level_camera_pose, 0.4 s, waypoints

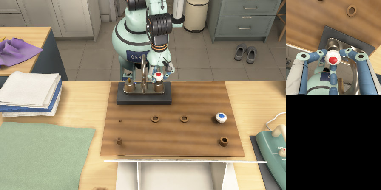R 46 750 811, 0 100 2, -99 0 15, 37, tips 0 -26 145, 22 13 145, -24 14 146. Base. Camera 1738, -2 73 68, 100 3 0
R511687453500600502401500515037t500500500i500500500m500500500 B500500500

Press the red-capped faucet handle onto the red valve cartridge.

R511683453499600502401499515052t500490500i509506500m492505500 B501500500
